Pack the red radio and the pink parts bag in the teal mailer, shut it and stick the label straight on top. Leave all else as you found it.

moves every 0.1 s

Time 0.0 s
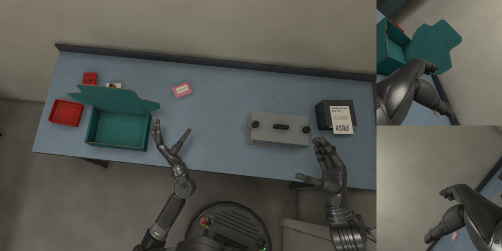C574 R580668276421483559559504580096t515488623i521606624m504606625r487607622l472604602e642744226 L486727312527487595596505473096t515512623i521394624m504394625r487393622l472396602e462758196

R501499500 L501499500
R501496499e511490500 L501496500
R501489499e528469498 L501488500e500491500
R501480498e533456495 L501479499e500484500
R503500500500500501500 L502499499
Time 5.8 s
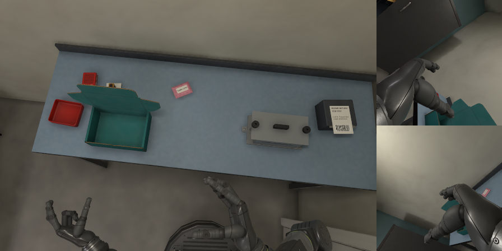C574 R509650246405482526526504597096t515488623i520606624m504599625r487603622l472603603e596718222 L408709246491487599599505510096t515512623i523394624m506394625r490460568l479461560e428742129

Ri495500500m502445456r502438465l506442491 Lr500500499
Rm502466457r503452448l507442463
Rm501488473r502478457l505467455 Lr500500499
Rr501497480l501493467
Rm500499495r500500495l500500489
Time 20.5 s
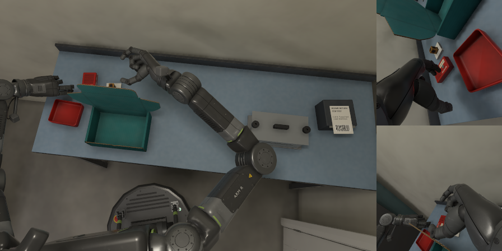C574 R448683348406534492490496599040t515508621i515584618m506544574r490540566l478539560e551697279 L369741356497587550400497499081t515501625i524406625m506406625r490460566l479460560e341710262

R533529544504495484500t499499496m500500501r500500501 L555508523l500501500
R533531542503495484500r500500501l500500501 L551507521501500500500
R534536536503495484500t500498498 L534504513
R533542527504495483500t501500499
R531548514504495483500 L500498498
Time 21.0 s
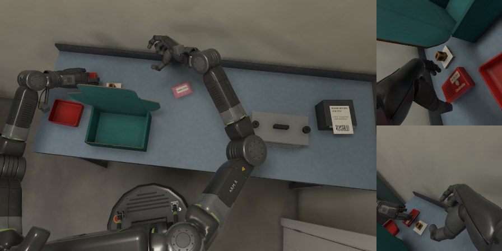C574 R469704370422561485478495597041t515508618i515585618m506544575r490540566l479539560e544697285 L392745366497587550400496500081t515501625i524406625m506406625r490460566l478461560e354709271

R528552502503495483500 L498498497
R527556494503495484500
R527557490503495484500
R525556487503495484500e509508489
R525555487503495484500e509507489
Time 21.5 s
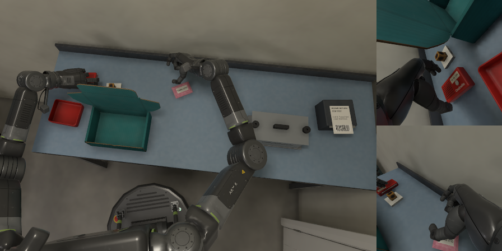C574 R484734368444581483468498595041t516509618i515585618m506544575r490540566l479539560e546702281 L392745366497587550400496500081t515501625i524406625m506406625r490460566l478461560e353709270

R525556487503495485500e507509490
R523553488502496486500
R514532492502497491500
R505511496501499496500
hold
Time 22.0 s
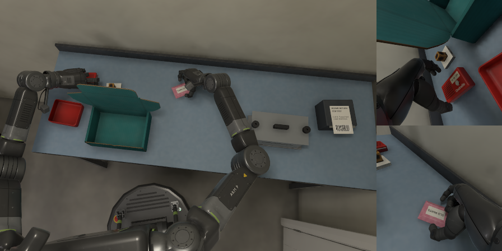C574 R494755364461591483462501592041t516509618i515585618m506544575r490540566l479539560e549706277 L392745366497587550400497500081t515501625i524406625m506406625r490460566l478461560e353709270

L499499499
hold
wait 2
R498497498 L498499499
hold
hold
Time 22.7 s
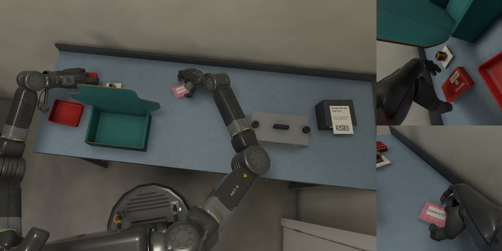C574 R493755364461591483462502593041t516509618i515585618m506544575r490540566l479539560e549706277 L392745366497587550400497500081t515501625i524406625m506406625r490460566l478461560e353709270

hold
L499506500
L499514501t500498500i500503500m500503500
L499519501t500496500i500505500m500505500
L499518501t500496500m500505500
